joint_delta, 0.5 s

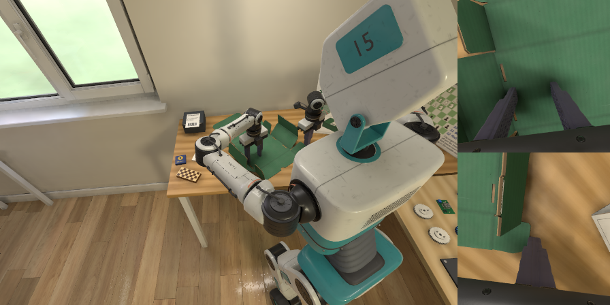R joints 88 48 -99 110 84 -82 54, 424 -213 793, 0 -3 -100, 14 -99 3, 0. L joints 87 16 -101 81 89 -78 70, 496 54 775, 1 0 -100, 10 -100 0, 58. Torso joints 290. Base. Camera -159 433 1648, 63 -24 -74, -45 -89 -9

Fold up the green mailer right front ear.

R525437534506540462561501 L483492492487492514492501 T499 B500500500
